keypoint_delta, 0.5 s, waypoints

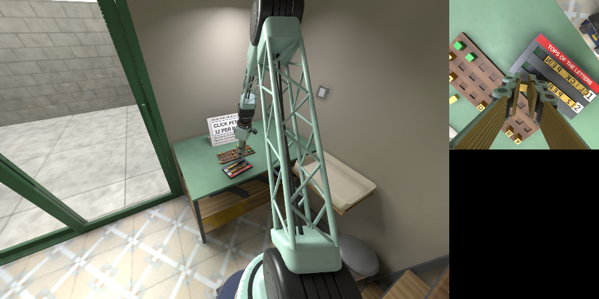R 123 719 817, 0 100 0, -40 0 -92, 13. Base. Camera 804, 0 64 77, 100 0 0

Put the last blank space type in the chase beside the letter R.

R489506472478501489520501511 B500500500
